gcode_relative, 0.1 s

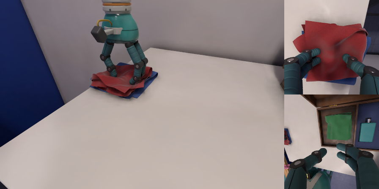R 492 -292 228, 1 30 -95, -1 -95 -30, 22, tips 0 -20 146, 12 19 146, -12 20 147. L 465 228 21, -1 -1 -100, 2 100 -1, 49, tips 0 34 146, 12 -33 146, -12 -33 146. Base. Head 26 35. Camera 187 38 193, 73 36 -58, 44 -90 0

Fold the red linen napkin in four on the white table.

T1 G91 G1 X0.0 Y0.0 Z0.0 A0.0 B0.0 C0.0 S21.9
T2 G91 G1 X0.3 Y4.6 Z0.0 A0.0 B0.0 C0.0 S50.3
